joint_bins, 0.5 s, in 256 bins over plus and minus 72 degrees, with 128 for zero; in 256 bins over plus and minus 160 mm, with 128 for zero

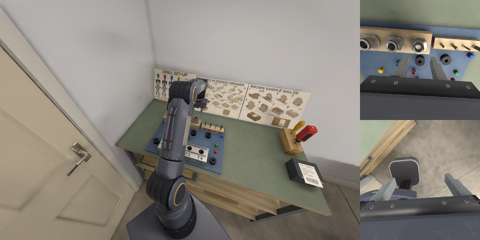R joints 9 4 14 94 -21 85 8, 391 -278 1197, 0 0 -100, 0 -100 0, 110. L joints 23 39 -14 61 -8 70 3, 509 519 1017, -1 0 -100, 56 -83 0, 46. Torso joints 581. Base. Head 54 45. Camera 21 67 1597, 42 57 -71, 80 -59 0

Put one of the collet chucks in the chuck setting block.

128 128 128 128 128 128 128 255 131 133 128 128 129 123 128 106 128 128 128 128 128 128
